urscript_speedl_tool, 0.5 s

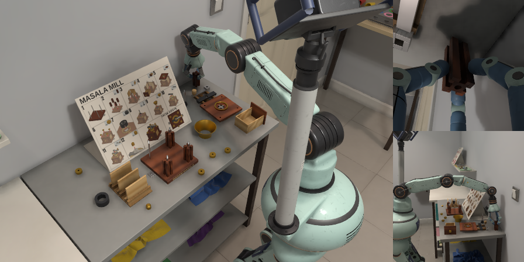R 14 985 1443, 8 96 27, -62 -16 77, 27, tips 0 -20 146, 19 10 146, -20 11 146. Base. Camera 1049, 1 68 73, 100 -2 0

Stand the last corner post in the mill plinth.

speedl(in_tool([-0.027, 0.014, -0.142, 0.06, 0.02, 0.28]), a=5)
rq_move(233)
set_thumb([0.000, 0.000, 0.000])
set_index([0.000, 0.000, 0.000])
set_middle([0.000, 0.000, 0.000])
set_base([0.000, 0.000, 0.000])
